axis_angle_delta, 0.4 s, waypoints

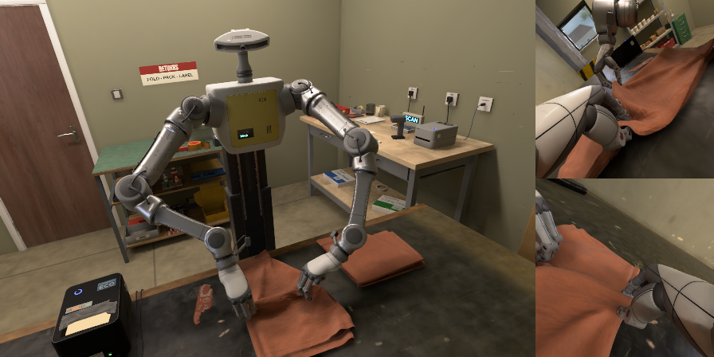R 642 -236 32, 1 12 -99, 100 0 1, 5, tips 18 44 133, 24 64 135, 6 65 135, -11 61 131. L 645 -28 19, 1 -24 -97, -3 97 -24, 4, tips 18 -45 131, 24 -64 134, 6 -66 134, -11 -65 132. Base. Camera 1292 -359 768, -86 29 -42, 35 93 -8

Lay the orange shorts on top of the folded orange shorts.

right position: 0.0 0.0 0.0; gripper: 0.0; thumb: 0.1 1.1 -0.4; index: -0.1 -0.8 -0.3; middle: 0.0 -0.4 -0.2; ring: 0.0 0.1 0.0
left position: -0.1 -0.3 -0.1; rotation: -1.00 -0.02 -0.01 5.9; gripper: 0.0; thumb: 0.0 -0.7 -0.2; index: 0.0 0.6 -0.1; middle: 0.0 0.4 0.0; ring: 0.0 0.2 0.0
base: 0.0 0.0 0.0
